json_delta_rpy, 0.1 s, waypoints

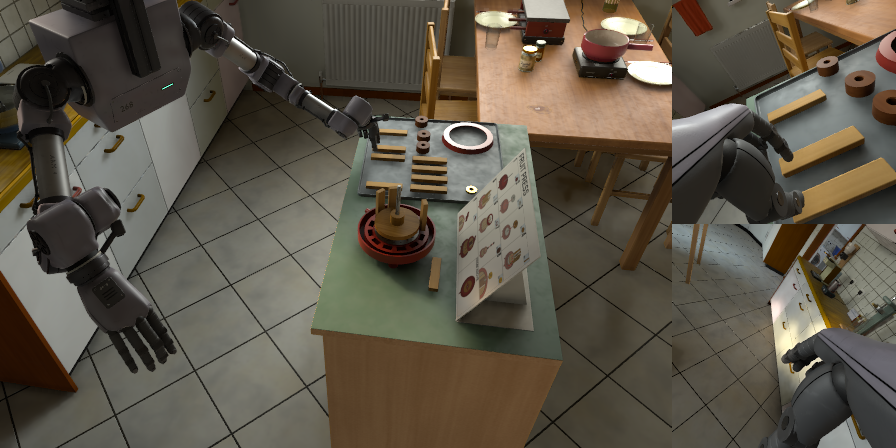R 592 -425 1182, 0 0 -100, 100 0 0, 96, tips 15 -12 123, 26 105 124, 5 106 125, -16 106 122, -40 102 103. L 299 676 850, 20 9 -98, 56 -83 4, 20, tips 15 -22 124, 23 -70 126, 5 -44 74, -11 -40 66, -27 -38 59. Base. Camera 1206 -638 1929, -47 57 -67, 78 62 -3

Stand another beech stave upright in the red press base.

{"right": {"position": {"x": -0.4, "y": -0.1, "z": 0.3}, "rotation": {"roll": -0.1, "pitch": 0.0, "yaw": 0.0}}, "left": {"position": {"x": -20.4, "y": 21.1, "z": -11.9}, "rotation": {"roll": 0.5, "pitch": -1.3, "yaw": 5.5}, "grip": 0.20, "thumb": {"thumb_x": -0.1, "thumb_y": 0.0, "thumb_z": 0.0}, "index": {"index_x": -0.4, "index_y": 0.1, "index_z": 0.0}, "middle": {"middle_x": 0.0, "middle_y": 0.0, "middle_z": 0.1}, "ring": {"ring_x": -0.2, "ring_y": 0.0, "ring_z": 0.1}, "little": {"little_x": -0.3, "little_y": 0.1, "little_z": 0.1}}}
